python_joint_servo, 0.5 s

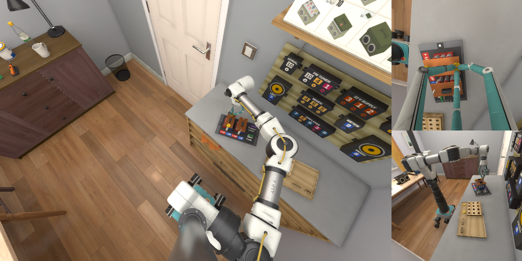R joints 95 -9 -100 60 97 -82 86, 630 182 109, 0 0 -100, 95 -30 0, 8, tips 0 -10 199, 9 5 199, -9 5 199. Torso joints 363. Base. Camera 51 36 1045, 31 26 -92, 63 -77 0
arm.servo_j([1.651, -0.155, -1.742, 1.055, 1.698, -1.435, 1.499])
arm.gripper.move(0.008)
arm.move_thumb(0.000, -0.010, 0.199)
arm.move_index(0.009, 0.005, 0.199)
arm.move_middle(-0.009, 0.005, 0.199)
torso.move(0.363)
base.move(0.000, 0.000, 0.000)

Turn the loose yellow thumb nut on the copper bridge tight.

arm.servo_j([1.624, -0.153, -1.698, 1.051, 1.652, -1.465, 0.132])
arm.move_index(0.008, 0.005, 0.199)
arm.move_middle(-0.008, 0.005, 0.199)
